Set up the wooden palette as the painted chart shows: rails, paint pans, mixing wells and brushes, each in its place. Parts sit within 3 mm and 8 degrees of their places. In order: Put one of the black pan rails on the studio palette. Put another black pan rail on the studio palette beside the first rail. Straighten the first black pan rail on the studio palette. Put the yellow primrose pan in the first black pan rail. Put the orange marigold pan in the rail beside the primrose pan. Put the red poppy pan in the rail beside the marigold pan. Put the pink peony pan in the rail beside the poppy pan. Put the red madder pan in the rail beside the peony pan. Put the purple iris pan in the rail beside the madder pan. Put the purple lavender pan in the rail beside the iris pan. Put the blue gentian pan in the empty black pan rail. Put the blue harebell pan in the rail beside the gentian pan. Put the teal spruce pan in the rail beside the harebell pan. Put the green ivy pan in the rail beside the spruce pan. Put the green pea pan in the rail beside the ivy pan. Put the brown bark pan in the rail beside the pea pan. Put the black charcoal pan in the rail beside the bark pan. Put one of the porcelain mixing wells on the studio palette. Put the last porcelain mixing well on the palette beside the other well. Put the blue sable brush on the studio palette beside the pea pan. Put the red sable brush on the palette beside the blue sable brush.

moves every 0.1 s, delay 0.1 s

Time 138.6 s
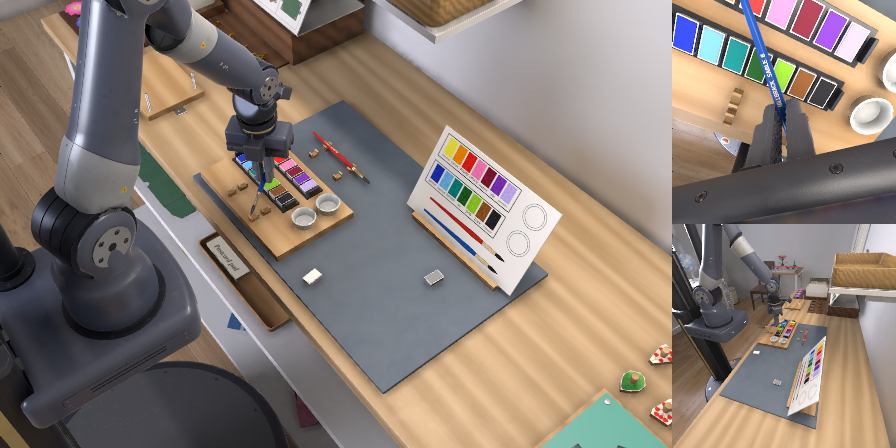C550 R462749484500600500599500487008e435618449

R481505485500459500500
R482507486500460500500
R486509489500466500500
R491510492500474500500
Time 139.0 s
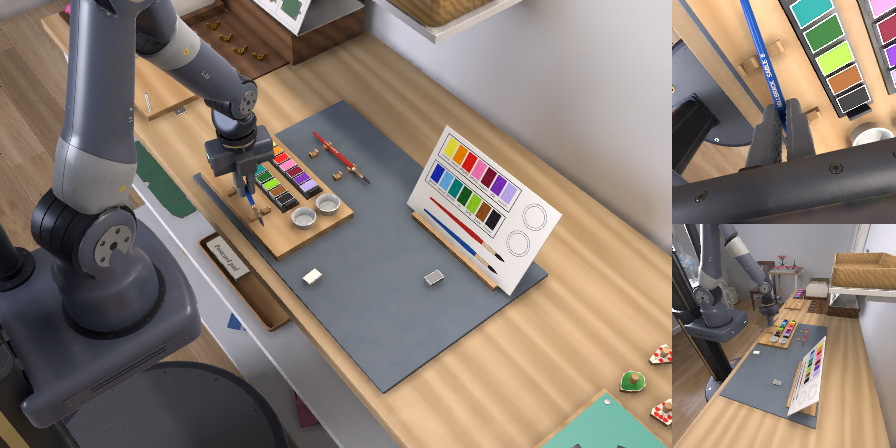C550 R454751478500600500589500546008e432617448

R496506496500486500500
hold
hold
R500507500500499500500
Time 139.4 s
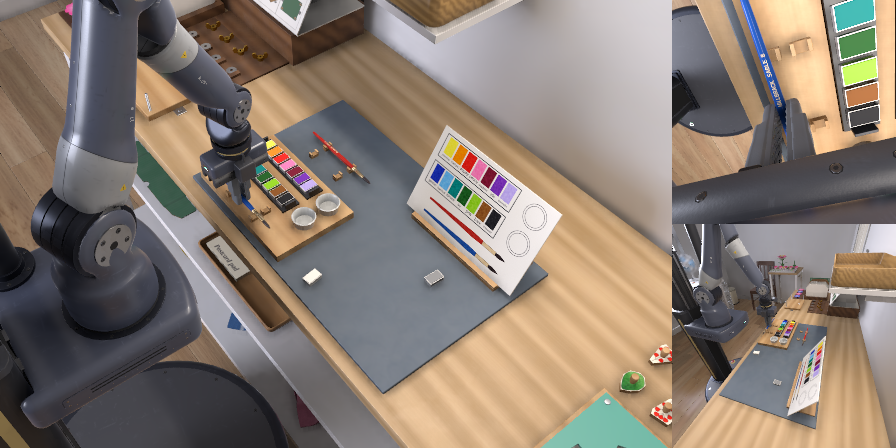C550 R452753477500600500579500561008e432617449

R500514500
R501513500
R501508500
R500504500
